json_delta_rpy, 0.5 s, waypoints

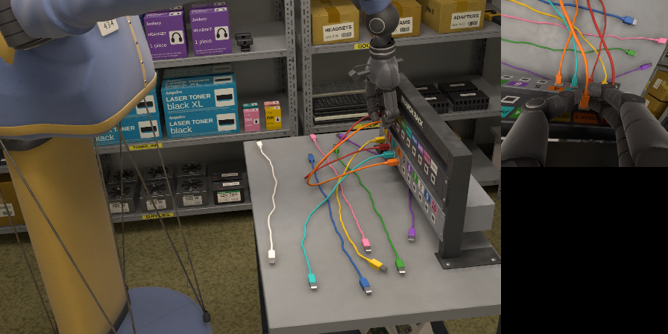R 820 42 161, 5 12 -99, -44 89 9, 7, tips 0 -14 175, 15 14 177, -15 16 177. Base. Camera 883 -1335 802, -26 83 -49, 96 25 -7

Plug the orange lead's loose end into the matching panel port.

{"arm": {"position": {"x": 13.5, "y": 3.6, "z": 0.0}, "rotation": {"roll": 0.5, "pitch": -0.1, "yaw": -0.2}, "grip": 0.00, "thumb": {"thumb_x": 0.0, "thumb_y": 10.2, "thumb_z": -3.9}, "index": {"index_x": 0.0, "index_y": -9.6, "index_z": -3.6}, "middle": {"middle_x": 0.0, "middle_y": -10.6, "middle_z": -3.6}}, "base": {"forward": 0.1, "left": 0.0, "turn_left": 0.0}}
